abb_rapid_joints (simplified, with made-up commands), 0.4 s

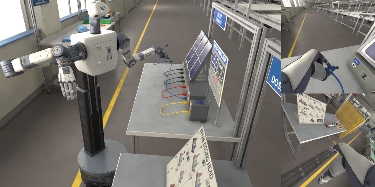R joints 107 104 -83 139 73 -89 57, 363 -423 325, 0 0 -100, 91 -42 0, 96, tips 15 -12 123, 21 106 124, 4 106 125, -13 107 122, -28 104 102. L joints -28 34 84 73 22 -52 65, 54 903 97, 50 36 -79, 59 -81 0, 3, tips 15 -34 124, 16 -58 125, 7 -45 64, -10 -41 56, -22 -41 51. Torso joints 781. Base. Camera 1333 -986 863, -59 67 -45, 75 66 0
T_ROB_R: MoveAbsJ [107.1,103.8,-83.3,138.8,73.3,-89.0,57.2], v10, fine, tool0;
T_ROB_R: g_MoveTo 96.0;
T_ROB_R: Set_thumb [14.9,-12.0,123.1];
T_ROB_R: Set_index [21.1,105.7,124.2];
T_ROB_R: Set_middle [4.0,106.3,125.3];
T_ROB_R: Set_ring [-12.5,106.7,121.6];
T_ROB_R: Set_little [-28.1,104.4,102.2];
T_ROB_L: MoveAbsJ [-27.9,33.9,83.9,73.2,22.2,-51.9,64.9], v10, fine, tool0;
T_ROB_L: g_MoveTo 2.7;
T_ROB_L: Set_thumb [15.1,-33.8,124.2];
T_ROB_L: Set_index [15.8,-58.3,125.4];
T_ROB_L: Set_middle [6.7,-44.7,63.8];
T_ROB_L: Set_ring [-10.2,-41.5,56.1];
T_ROB_L: Set_little [-21.7,-41.5,51.2];
Set_torso [780.6];
Set_base [0.0,0.0,0.0];

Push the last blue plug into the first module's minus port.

T_ROB_R: MoveAbsJ [107.1,103.9,-83.3,138.8,73.4,-89.0,57.1], v10, fine, tool0;
T_ROB_L: MoveAbsJ [-17.3,42.2,75.3,58.1,12.3,-45.8,71.4], v200, fine, tool0;
T_ROB_L: g_MoveTo 0.0;
T_ROB_L: Set_thumb [19.0,-64.6,111.0];
T_ROB_L: Set_index [21.8,-28.1,110.3];
T_ROB_L: Set_middle [6.7,-45.1,63.3];
T_ROB_L: Set_ring [-10.3,-42.5,55.7];
T_ROB_L: Set_little [-21.3,-41.5,51.0];
